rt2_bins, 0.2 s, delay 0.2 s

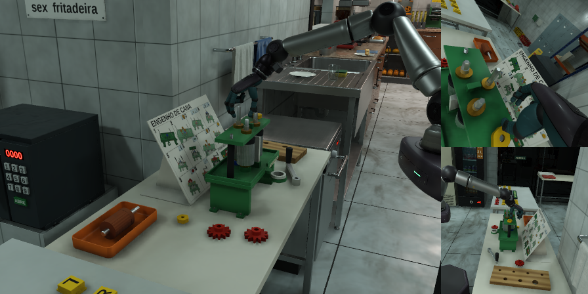R 598 -312 999, 2 0 -100, 97 23 2, 40, tips 25 21 124, 24 77 126, 6 76 125, -10 40 66, -21 39 59. Base. Camera 614 1074 1380, 4 -94 -34, -100 -4 1

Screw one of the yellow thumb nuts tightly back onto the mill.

0 114 130 128 128 128 128 136 125 126 128 128 128 128 128 128 128 128 128 128 128 128 128 128 128 128
